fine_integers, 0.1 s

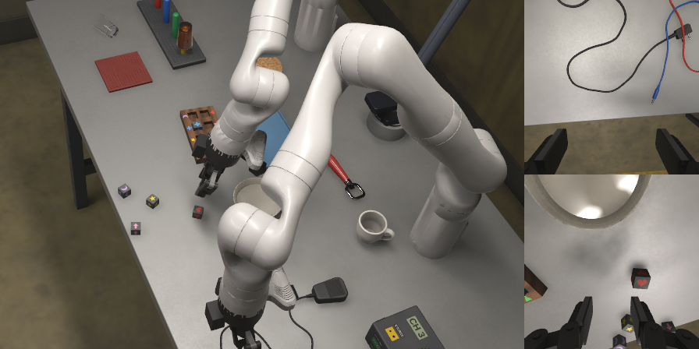R 501 91 924, 23 -12 -97, 47 88 0, 40. L 583 476 1006, 0 0 -100, 0 100 0, 85. Camera 879 968 2173, -31 -54 -78, -93 36 12
50139,9053,92378,6985,28013,-917,4001,58298,47551,100592,-1,31405,22,8539

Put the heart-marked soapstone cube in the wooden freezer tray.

51619,11677,91377,7966,27720,-943,4001,58301,47552,100578,0,31408,14,8540
